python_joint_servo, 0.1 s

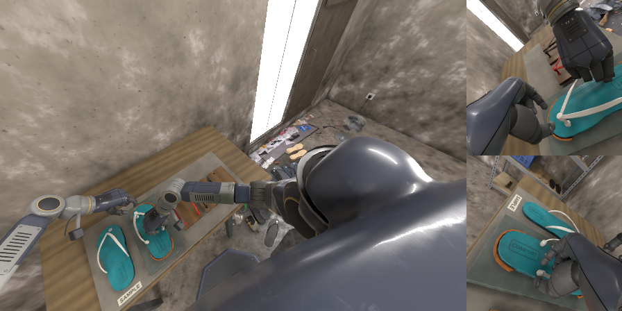R joints 10 29 -66 75 52 -57 -43, 387 113 882, 0 4 -100, 6 100 4, 11, tips 15 28 124, 15 66 125, 6 42 72, -10 40 65, -21 39 59. L joints 49 64 -95 66 107 -60 -76, 513 178 939, 1 -5 -100, -14 99 -5, 12, tips 15 -27 124, 15 -66 125, 6 -43 74, -10 -40 66, -21 -39 60. Torso joints 722. Base. Camera 95 -42 1576, 50 -35 -79, -58 -82 0
right.servo_j([0.183, 0.503, -1.152, 1.317, 0.899, -0.989, -0.746])
right.gripper.move(0.011)
right.move_thumb(0.015, 0.028, 0.124)
right.move_index(0.015, 0.066, 0.125)
right.move_middle(0.006, 0.042, 0.072)
right.move_ring(-0.010, 0.040, 0.065)
right.move_little(-0.021, 0.039, 0.059)
left.servo_j([0.852, 1.111, -1.663, 1.155, 1.872, -1.041, -1.330])
left.gripper.move(0.012)
left.move_thumb(0.015, -0.027, 0.124)
left.move_index(0.015, -0.066, 0.125)
left.move_middle(0.006, -0.043, 0.074)
left.move_ring(-0.010, -0.040, 0.066)
left.move_little(-0.021, -0.039, 0.060)
torso.move(0.722)
base.move(0.000, 0.000, 0.000)

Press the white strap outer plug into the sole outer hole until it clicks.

right.servo_j([0.182, 0.505, -1.150, 1.319, 0.900, -0.992, -0.743])
right.move_index(0.015, 0.065, 0.125)
right.move_middle(0.006, 0.043, 0.074)
right.move_ring(-0.010, 0.041, 0.065)
left.move_middle(0.007, -0.043, 0.074)
left.move_ring(-0.010, -0.040, 0.065)
